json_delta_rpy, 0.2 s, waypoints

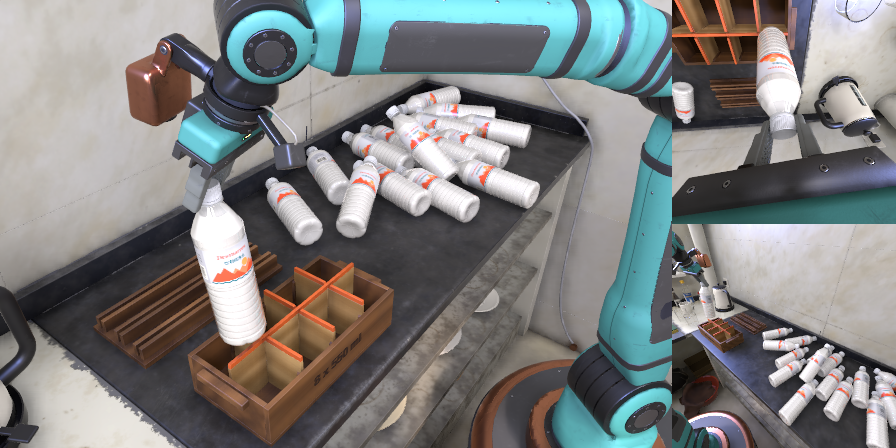R 637 389 340, 43 -1 -90, 1 100 0, 31. Camera 265 850 676, 33 -76 -55, -91 -41 1

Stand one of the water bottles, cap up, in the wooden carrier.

{"arm": {"position": {"x": 4.3, "y": 2.7, "z": 1.8}, "rotation": {"roll": 0.1, "pitch": -0.1, "yaw": 0.1}, "grip": 0.19}}
